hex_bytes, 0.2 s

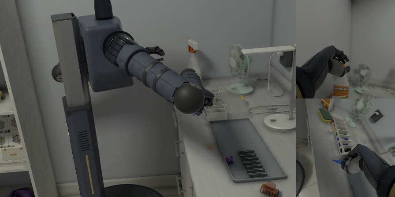R 171 670 1385, -3 100 3, 66 -1 75, 0, tips 15 35 124, 16 55 126, 7 44 68, -10 41 61, -21 40 55. L 28 521 1758, 98 13 -16, -20 86 -48, 15, tips 15 -32 124, 21 -62 125, 4 -62 125, -13 -62 121, -28 -64 109. Base. Camera 753, -3 39 92, 100 8 0

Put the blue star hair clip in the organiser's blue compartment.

89F9107A97FF6E16C8FED800800800800800800800800800800800800800800800800800800800800800D8C800800800800800800800800800800800800800800800800800800
